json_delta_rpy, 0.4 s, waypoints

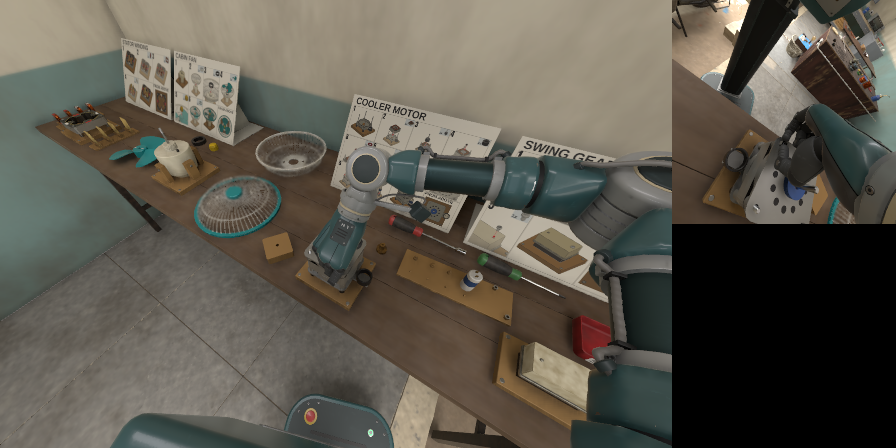R 373 53 117, 11 5 -99, -94 34 -8, 0, tips 18 36 105, 19 58 109, 7 44 70, -10 40 62, -21 40 55. Base. Camera 129 14 556, 63 13 -76, 20 -98 0

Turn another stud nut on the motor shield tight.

{"arm": {"position": {"x": 2.9, "y": -1.7, "z": -0.2}, "rotation": {"roll": 4.1, "pitch": 4.8, "yaw": -49.0}, "thumb": {"thumb_x": 1.2, "thumb_y": 10.9, "thumb_z": -6.1}, "index": {"index_x": 2.5, "index_y": -14.9, "index_z": -9.4}, "middle": {"middle_x": 0.0, "middle_y": 0.0, "middle_z": -4.1}, "ring": {"ring_x": 0.0, "ring_y": 1.0, "ring_z": -3.9}, "little": {"little_x": 0.0, "little_y": 0.2, "little_z": -2.9}}, "base": {"forward": 0.2, "left": -0.1, "turn_left": 0.0}}
